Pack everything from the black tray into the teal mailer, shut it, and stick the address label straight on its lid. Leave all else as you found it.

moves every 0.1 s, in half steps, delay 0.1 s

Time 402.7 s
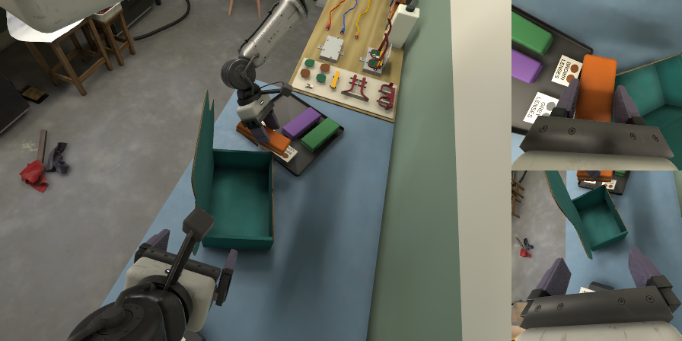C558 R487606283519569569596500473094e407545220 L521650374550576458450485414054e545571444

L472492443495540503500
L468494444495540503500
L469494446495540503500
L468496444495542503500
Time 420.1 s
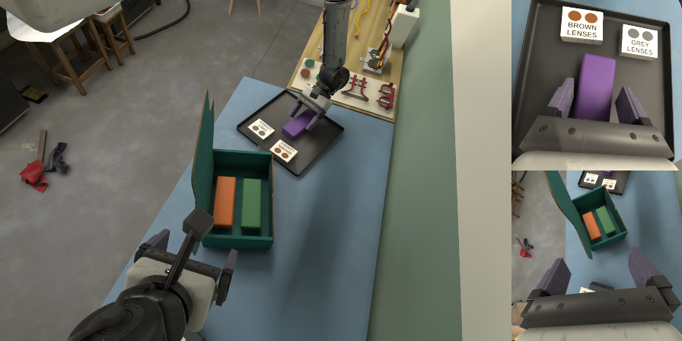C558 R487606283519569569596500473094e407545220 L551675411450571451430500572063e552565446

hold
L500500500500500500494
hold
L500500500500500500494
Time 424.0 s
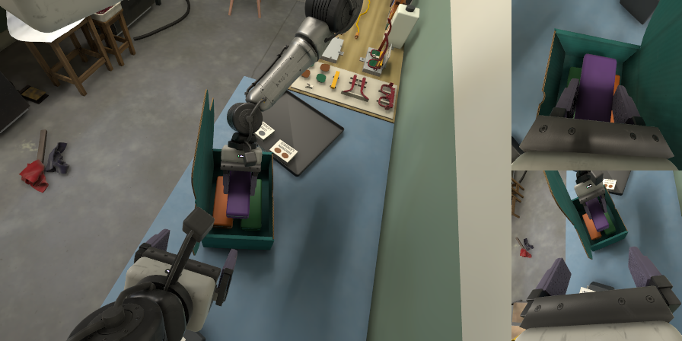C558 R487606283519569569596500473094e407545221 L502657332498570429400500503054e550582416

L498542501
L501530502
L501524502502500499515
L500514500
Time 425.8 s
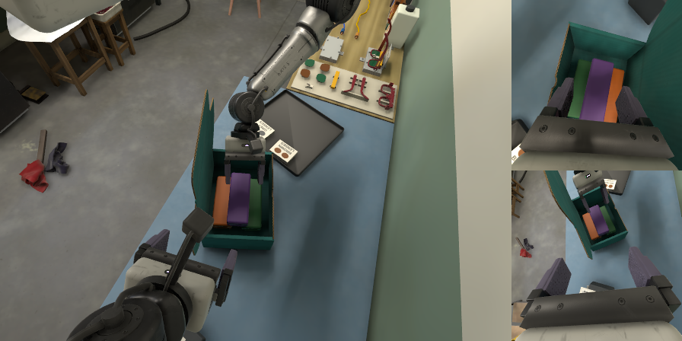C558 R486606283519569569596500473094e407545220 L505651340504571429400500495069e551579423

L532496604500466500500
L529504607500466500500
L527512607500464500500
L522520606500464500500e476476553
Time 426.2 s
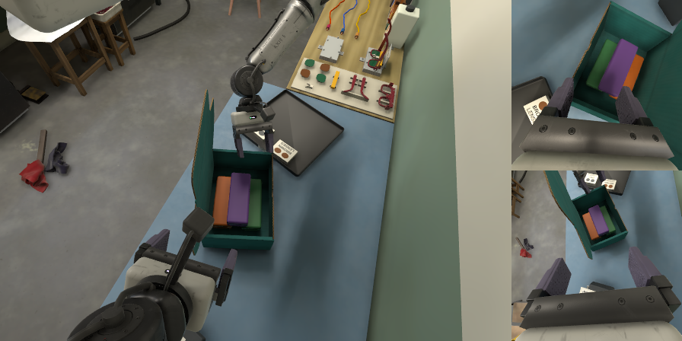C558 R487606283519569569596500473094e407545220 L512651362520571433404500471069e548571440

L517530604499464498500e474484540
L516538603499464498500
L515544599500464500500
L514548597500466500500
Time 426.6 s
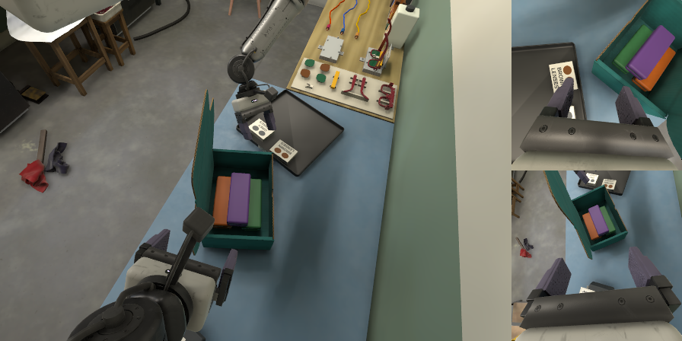C558 R487606283519569569596500474094e407545221 L516657383537570440415500448069e543568450

L517550589500470500500
L516548578500474500500
L513538558500480500500
L509526538502486499500
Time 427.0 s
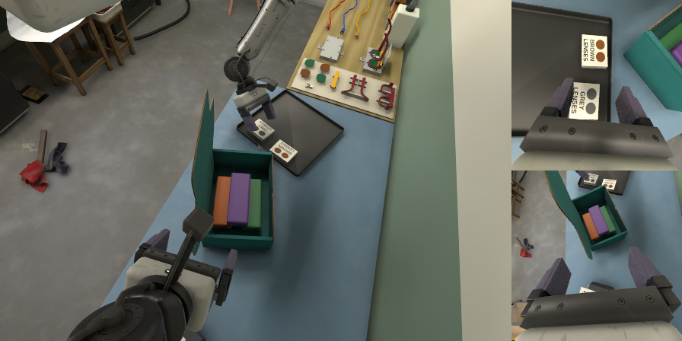C558 R487606283519569569596500474094e407545221 L519667401549570448427500431069e537568453

L504514518503492501500
L501506506
hold
L500500500500500500500
hold
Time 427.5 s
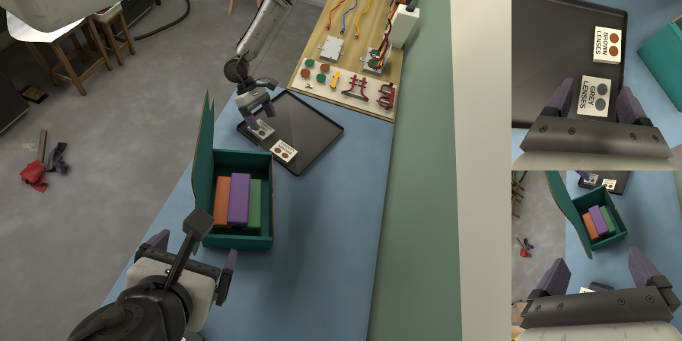C558 R487606283519569569596500473094e407545221 L520670404551571451431500428069e534569453

L500502500
L502514495
L505526491
L507534490
L507532492
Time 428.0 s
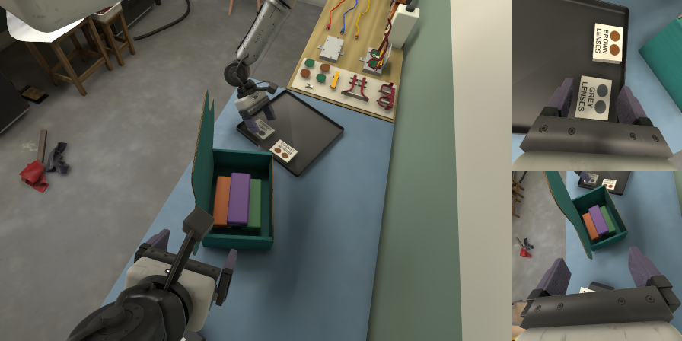C558 R487606283519569569596500473094e407545221 L521673403551571451431500428069e534571451

L505522496
hold
hold
L500498500500500500497
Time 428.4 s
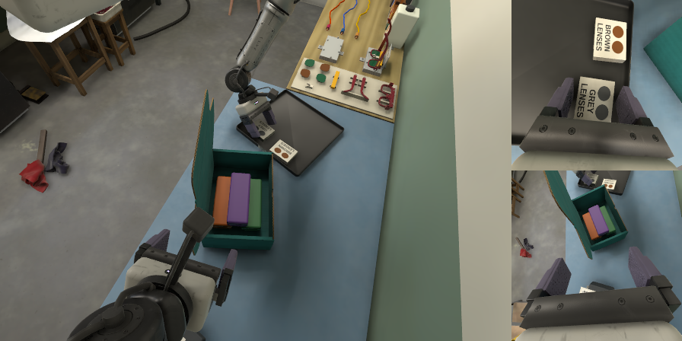C558 R487606283519569569596500474094e407545221 L521677403551571451431500428069e532574449

hold
L500500500
L500500500500500500497
hold
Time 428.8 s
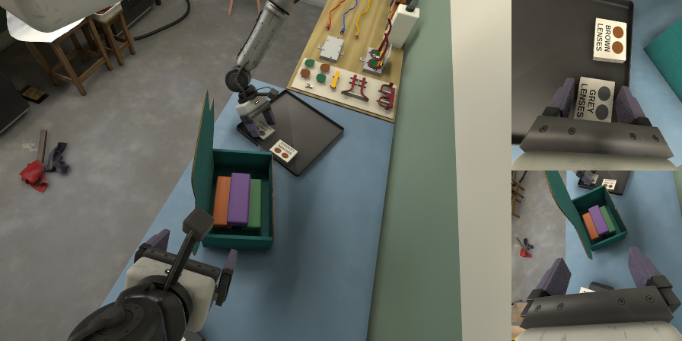C558 R487606283519569569596500473094e407545221 L521677403551571451431500428063e532574449

L500500500500500500497
hold
L500500500500500500497
hold
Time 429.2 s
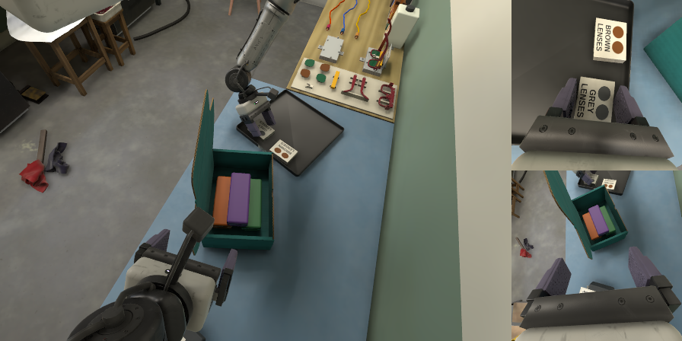C558 R487606283519569569596500473094e407545221 L521677403551571451431500428057e532574449

L500500500500500500497
hold
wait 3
L500484500e511492504
L499466498e519482513
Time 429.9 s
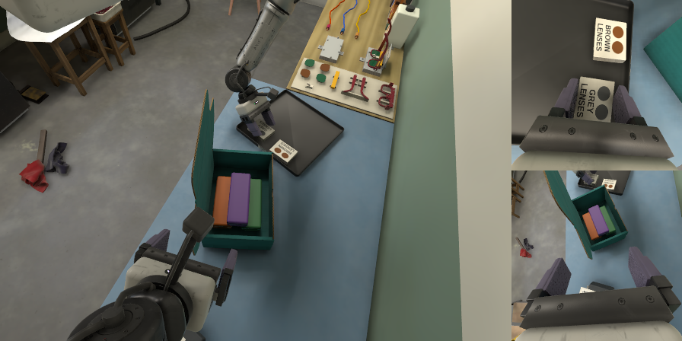C558 R487606283519569569596500473094e407545221 L521677402551571451431500428056e532574449

L498444490500504500500
L494430477500508500500
L489426448500518500500
L484432422500526500500
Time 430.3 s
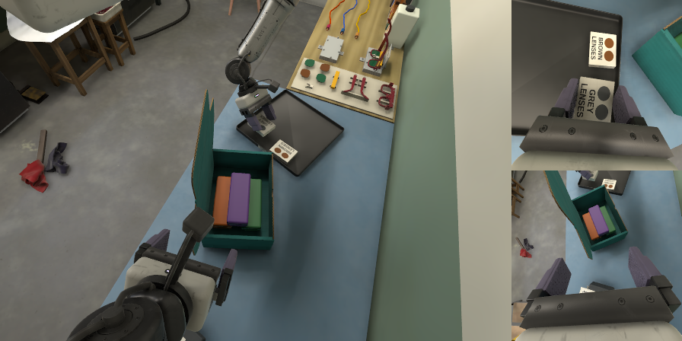C558 R487606283519569569596500473094e407545220 L520665399549571449428500431056e538567454

L478440404497532499500
L476448401498532501500
L477458396500532500500e525512469
L476466394500534500500e525520458
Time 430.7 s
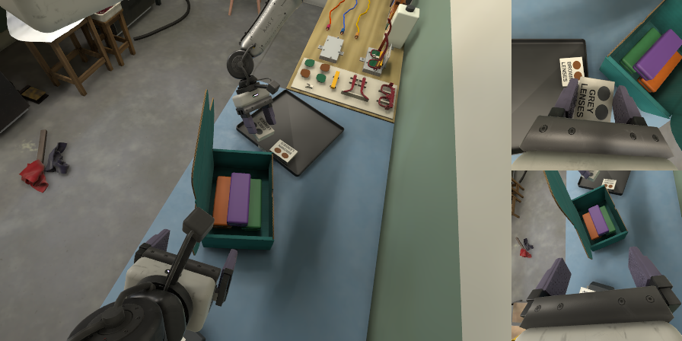C558 R486606283519569569596500473094e407545220 L517654383538571441416500445056e542566452

L474476391498534501500e523526450
L472484392498534501500
L474492391500532500500
L472498392500532500500
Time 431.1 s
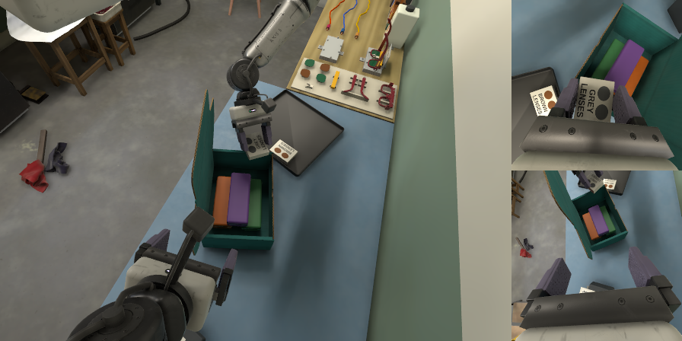C558 R487606283519569569596500473094e407545221 L512649361523571433406500467056e547571442

L472506392500532500500
L471512393500530500500
L473516398500526500500
L474516411500524500500
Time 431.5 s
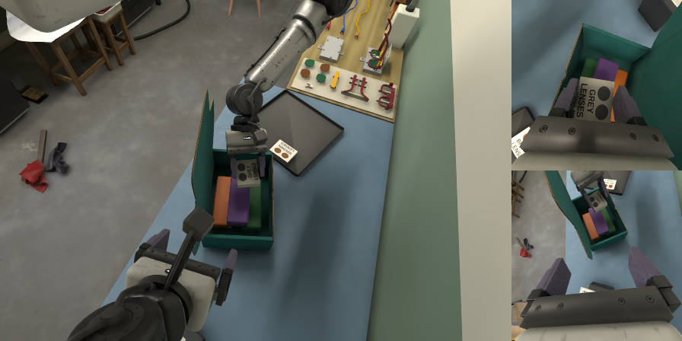C558 R487606283519569569596500473094e407545221 L506649338508571430401500488056e549579425

L481514434500518500500
L488510455500512500500
L493504479
L498500492501502502500
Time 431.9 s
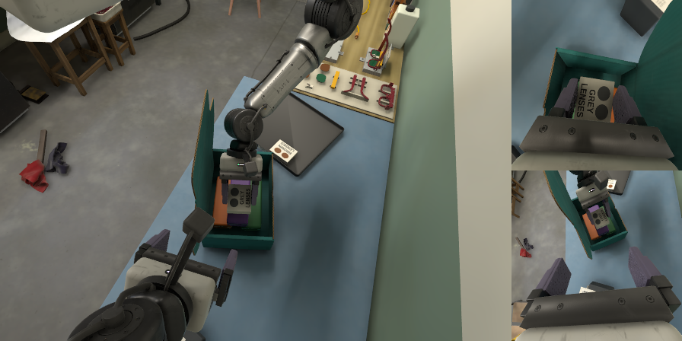C558 R487606283519570569596500474094e407545221 L502652323499571429400501502056e550583411

hold
hold
L499516503e497502495
L499530503
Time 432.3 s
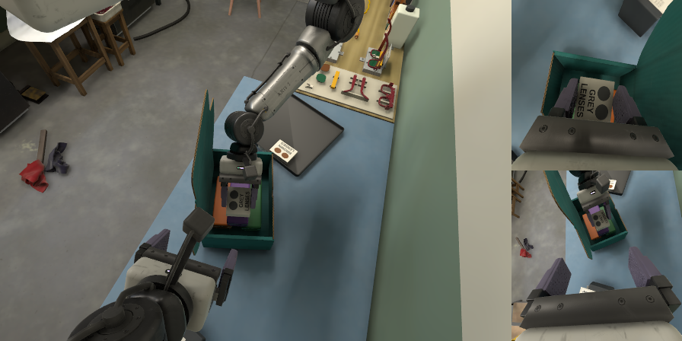C558 R487606283519569569596500473094e407545221 L501652322498571430400500503056e551583410

L500538500
L500536500
L500532500
L500524500500500500515
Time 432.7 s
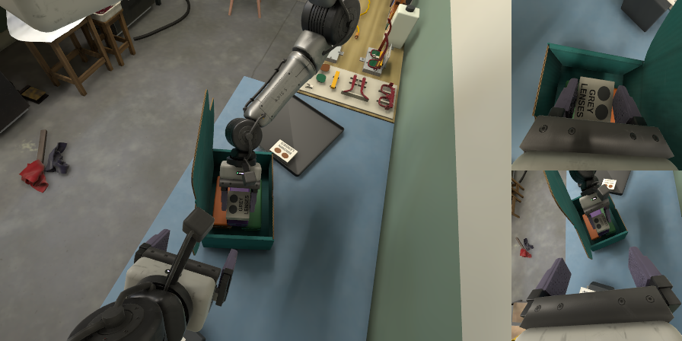C558 R487606283519569569596500474094e407545221 L501659323498571429400500503056e548584408

L500514500
hold
hold
hold
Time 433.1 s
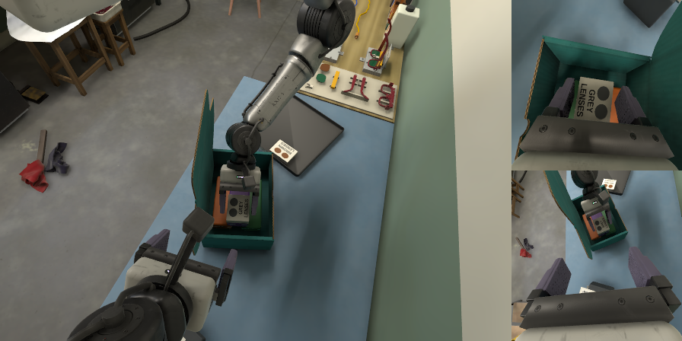C558 R487606283519569569596500474094e407545221 L501663323498571429400500503071e546585408

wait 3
L500484500
L502468504500502500515
L510454517500506500500
L523450536500510500500
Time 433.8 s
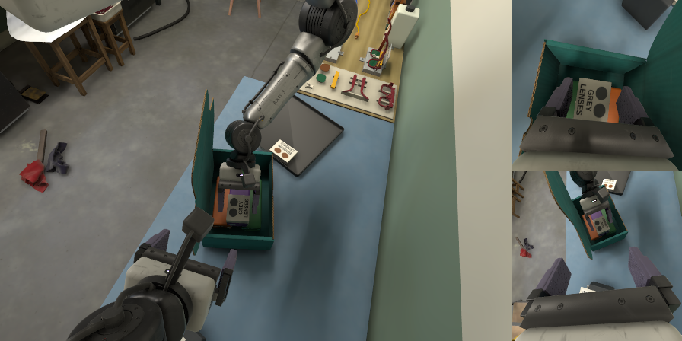C558 R486606283519569569596500473094e407545221 L501659323497571429400500503071e548584408

L537458562500516500500
L548470581500522500500
L557480591500526500500
L560484591500528500500
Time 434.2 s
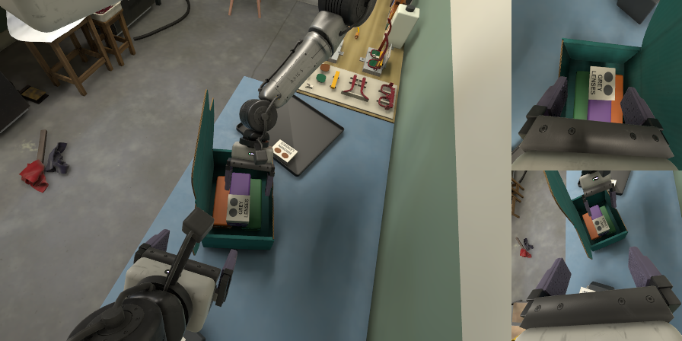C558 R487606283519569569596500473094e407545221 L509650337488571431401500516086e562571422

L561494591500528500500
L561504591498528501500
L561516591498530501500
L557528591500530500500
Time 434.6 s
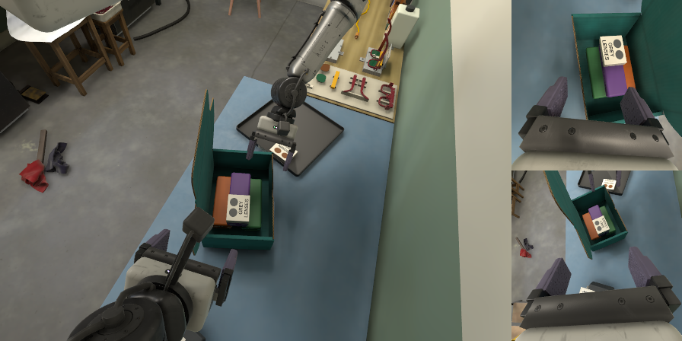C558 R487606283519569569596500473094e407545221 L520649353477571433406500533086e567561432

L551544587500530500500
L543556584500530500500
L531564578500528500500
L525566563500522500500e468528502
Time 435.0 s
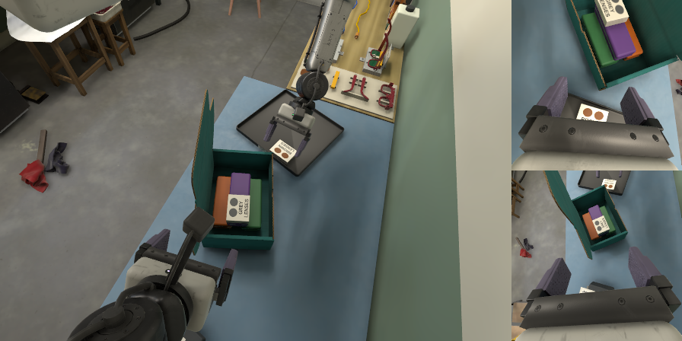C558 R487606283519569569596500474094e407545221 L531658371463571440415500553086e558559446

L514556544500516500500e480526489
L508538527500512500500
L502520514
hold
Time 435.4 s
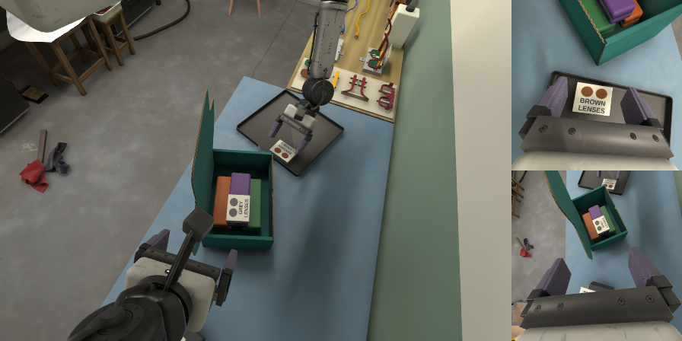C558 R487606283519570569596500474094e407545221 L535669382455570445423500564086e553564446

hold
hold
hold
L499508498
L497518495
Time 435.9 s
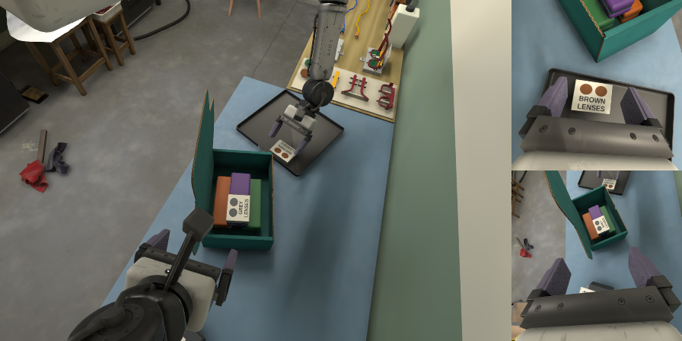C558 R487606283519569569596500473094e407545221 L535670382455571446423500564086e553565445

L495528494
L495532494
L496530495
L496524495
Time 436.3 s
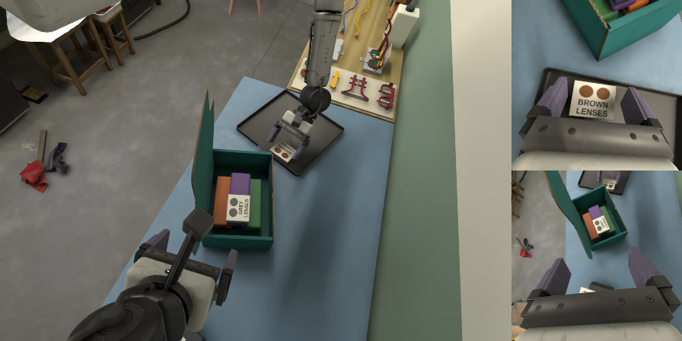C558 R487606283519569569596500474094e407545221 L534675381455570445423500564086e550569442

L497514497
hold
hold
L500500500500500500497
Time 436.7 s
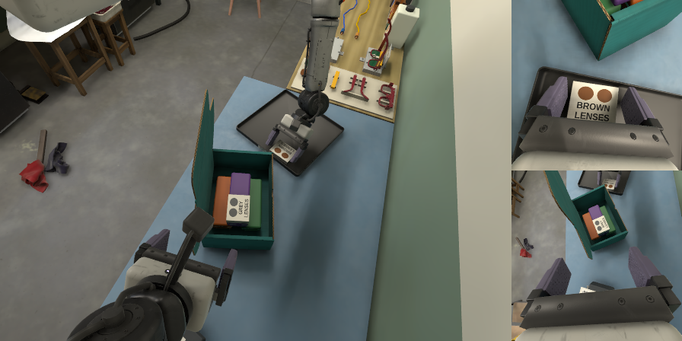C558 R487606283519569569596500474094e407545221 L533678380455570446423500564086e548571440

L500500500500500500496
hold
hold
L500500500500500500497
hold
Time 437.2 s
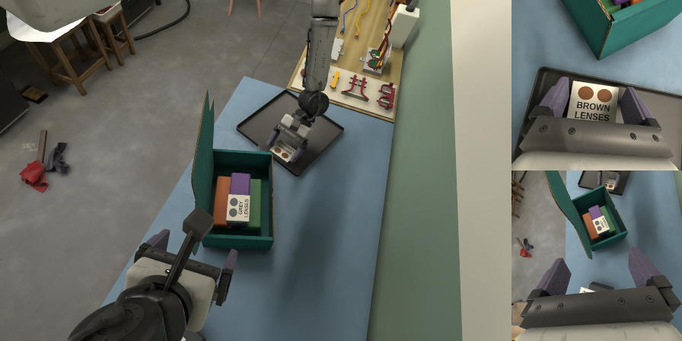C558 R487606283519569569596500473094e407545221 L533678380455570446423500564080e548571440

L500500500500500500497
hold
L500500500500500500497
hold
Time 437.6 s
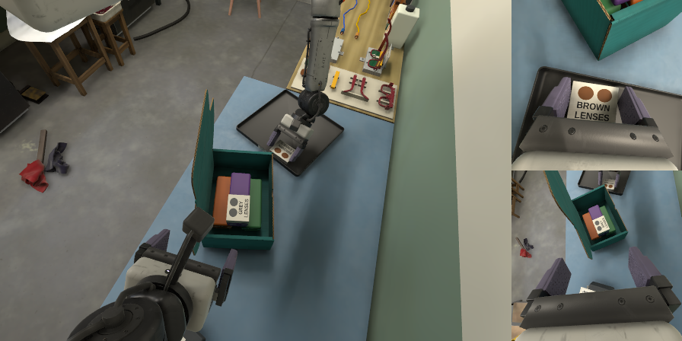C558 R487606283519569569596500473094e407545221 L534678380455570446423500564074e548571440

L500500500500500500497
hold
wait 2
L500486500
L502468499
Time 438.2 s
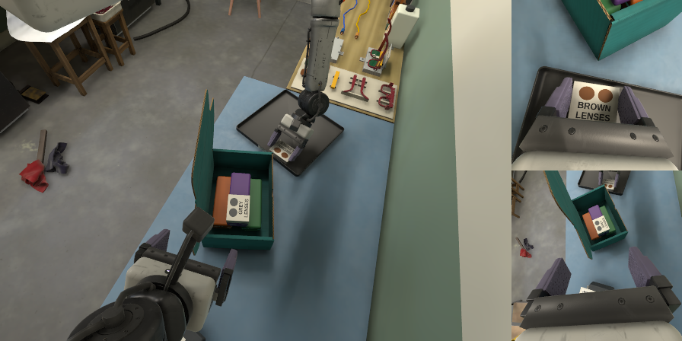C558 R486606283519569569596500473094e407545221 L533677380455570445423500564072e549571441

L504444498500498500500
L503426492500494500500
L503412477500488500500
L503406463500482500500
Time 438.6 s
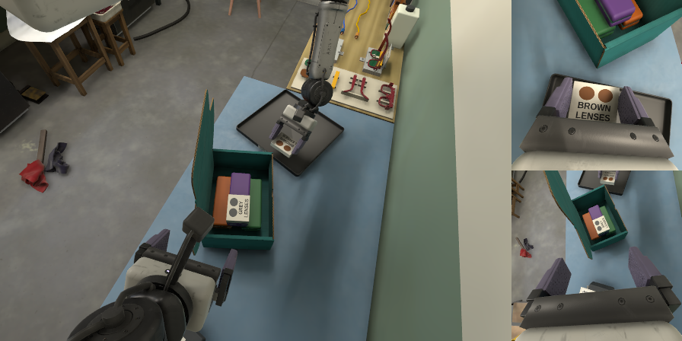C558 R487606283519569569596500473094e407545221 L534663378457571444420500560072e556561447

L496406449500476500500
L484414441500472500500
L467432429498468501500
L452452425498466501500e553498434
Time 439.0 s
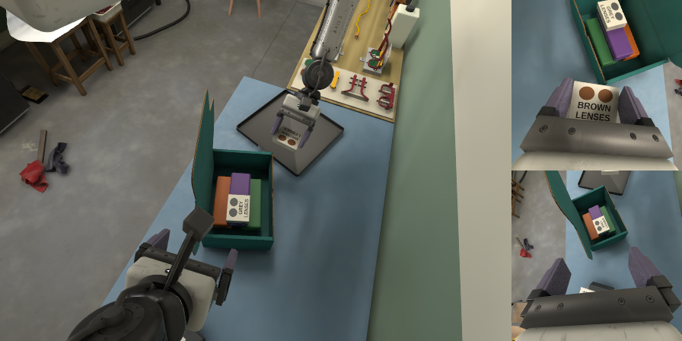C558 R487606283519569569596500473094e407545221 L532647369467571438412500547072e564552447

L438480427500464500500e520534434
L426504435501466502500e489562441
L422522437500468500500
L422534441500472500500
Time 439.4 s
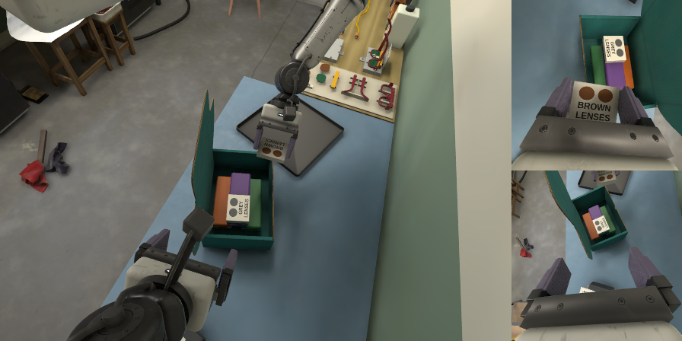C558 R487606283519569569596500474094e407545220 L519644354483571431403500524072e570557433

L426538448500474500500
L434538458500478500500
L451530470500484500500
L467522480500488500500
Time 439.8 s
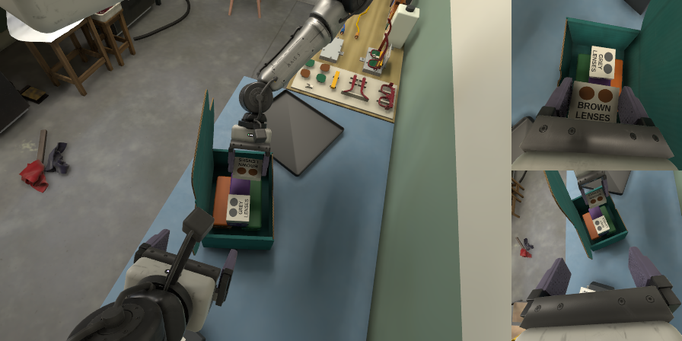C558 R486606283519570569596500474094e407545220 L505651344495571429400500507072e559573424

L485510491
hold
hold
hold
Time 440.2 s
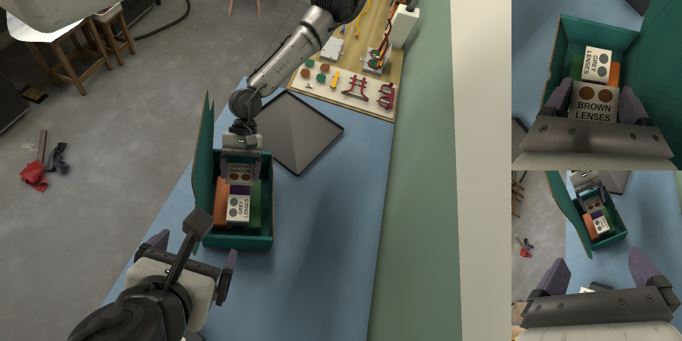C558 R487606283519569569596500474094e407545220 L502653342498571429400500502072e554578422

L499500498
L500508500
L500522500
L500534500
L502538499
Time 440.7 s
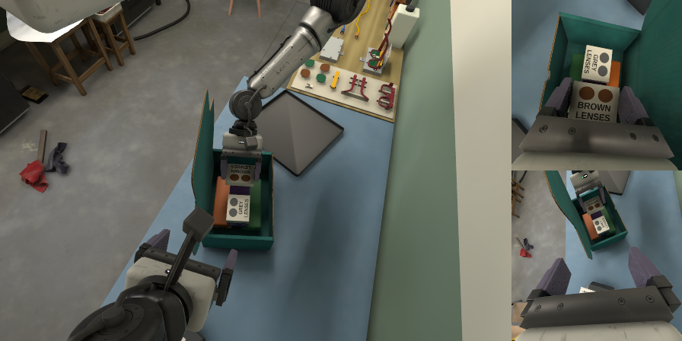C558 R487606283519569569596500473094e407545220 L502655342498571429400500503072e553578421

L502534499
L501528502
L498520501500500500515
hold
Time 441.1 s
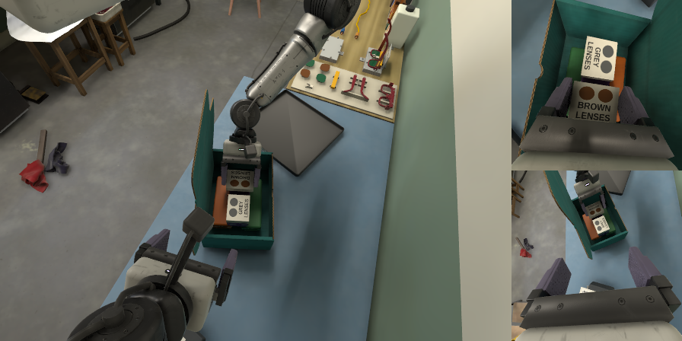C558 R487606283519569569596500474094e407545220 L502662342498570429400500503072e550581420

hold
hold
hold
hold
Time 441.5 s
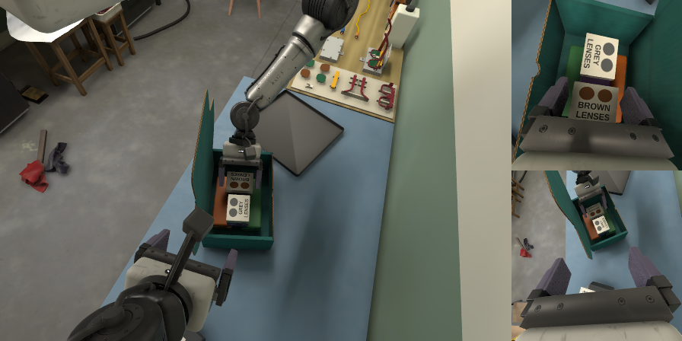C558 R487606283519569569596500473094e407545220 L502664342498571429400500503087e549581420

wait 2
L500484500
L501464502500500500506
L508442512496500502500
L514428526490498502500
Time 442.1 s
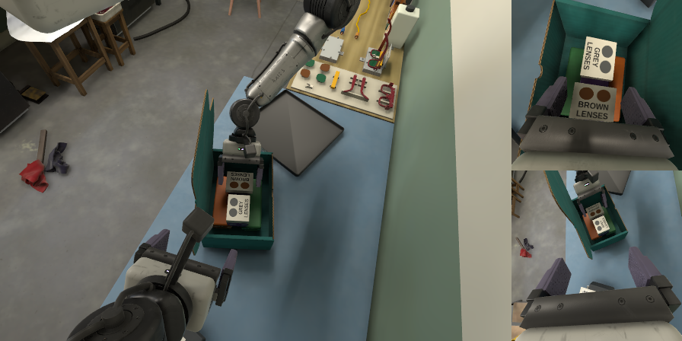C558 R486606283519569569596500473094e407545220 L502660342498571429400500503087e551580421

R498504505506498499500 L517418547482498504500e524452571
R493506510513498499500 L517412561477498506500
R485512516521496497500 L514408568472496506500
R479516521529494496500 L506406570470494507500
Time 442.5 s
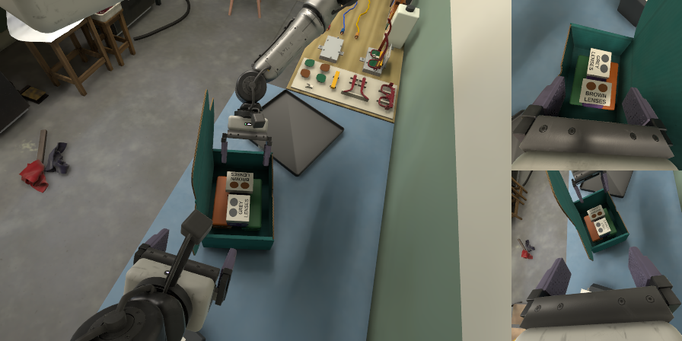C558 R486606283519566572597501474094e407546221 L505644350497563422400497502093e556570434

R478520523535492495500 L490406570468496506500e498438578
R478520523539492493500 L479408569465496505500e498446563
R477520522539492493500 L463414568464496503500e488460550
R473522523540490495500 L444424565461494502500e477480537
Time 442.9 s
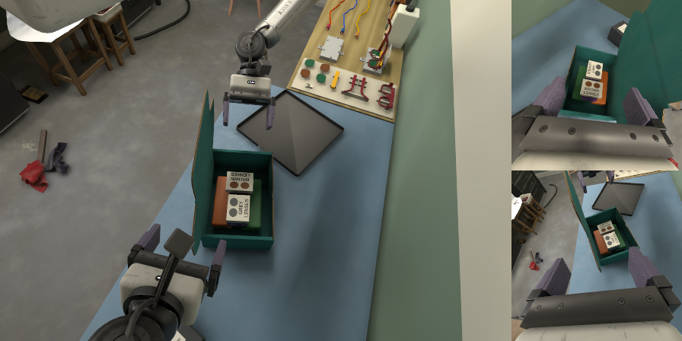C558 R482610288517547587598503480094e405550224 L504625364498544410400494499093e556558450

R473520523540490495500 L424444559460496499500e464510518
R475520522537492494500 L411466552459496497500e453540502
R474518521535492495500 L403494538463498495500
R478518519533492496500 L409514526467498495500
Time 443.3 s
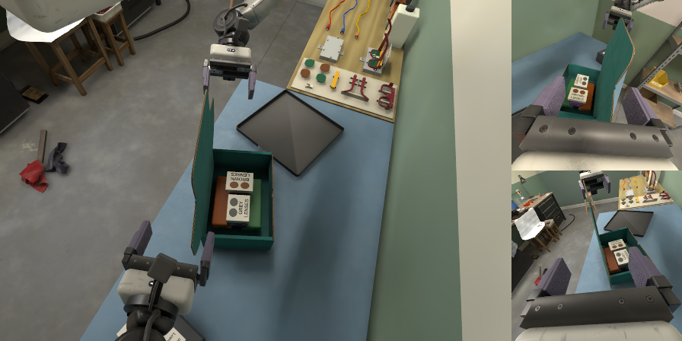C558 R477614293512521597599503487094e405559230 L491613377501519402400494498093e549558455

R484514514527494496500 L429522513476500496500
R489510509519496498500 L452522506485500496500
R495504504 L478514501
hold
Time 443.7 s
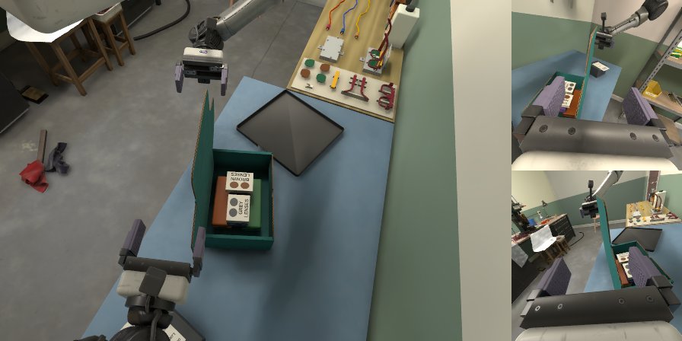C558 R473617296508500600600503492094e407566236 L475617380502500400400497498093e537571450

L501500502500500500500
R500500500500500500500 L501500502
hold
R498502501 L499502498
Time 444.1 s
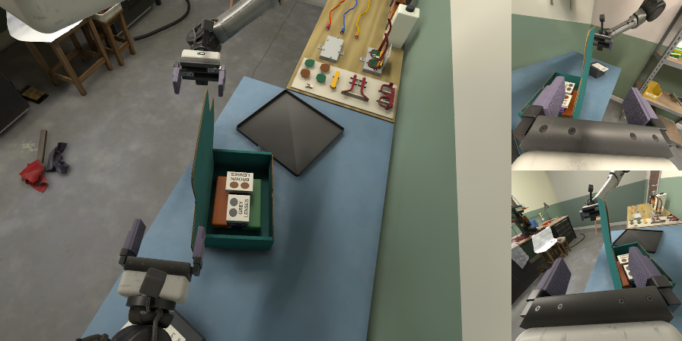C558 R473617296508500600600503492094e407566236 L475617380502500400400497498093e537571450

R497514508 L498514492
R497528517 L495528485
R495546527 L492544473
R493556532 L491556467
